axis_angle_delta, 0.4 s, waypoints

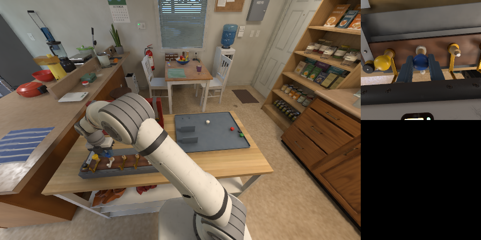R 415 499 132, 0 0 -100, -3 -100 0, 27. Base. Camera 6 140 731, 73 -9 -68, -12 -99 0

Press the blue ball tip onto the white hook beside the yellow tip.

position: 0.0 -0.1 -2.0; rotation: -0.38 -0.25 0.89 1.2; gripper: 0.0
base: 0.1 0.0 0.0
